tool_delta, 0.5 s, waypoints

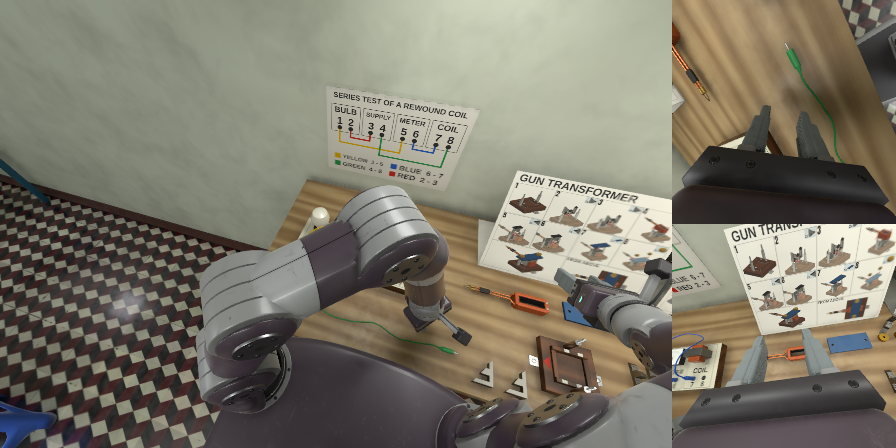R 499 538 262, 23 61 75, 96 0 -29, 49. L 231 709 238, 30 95 9, -83 30 -47, 38. Base. Camera 782, 0 80 61, 100 0 0

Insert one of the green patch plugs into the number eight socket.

R500499499 L550495532513544446501 B500500500
